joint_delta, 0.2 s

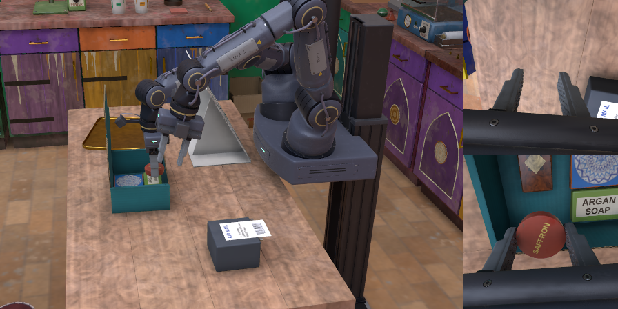R joints -56 86 -55 45 41 76 25, 527 175 104, 0 -1 -100, -2 -100 1, 54. L joints 8 18 -8 96 -17 47 -97, 497 360 220, 26 0 -97, -97 -1 -26, 40. Torso joints 538. Base. Camera 634 1784 923, -18 -88 -44, -98 19 2

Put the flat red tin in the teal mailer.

R508519508497502480501494 B500500500
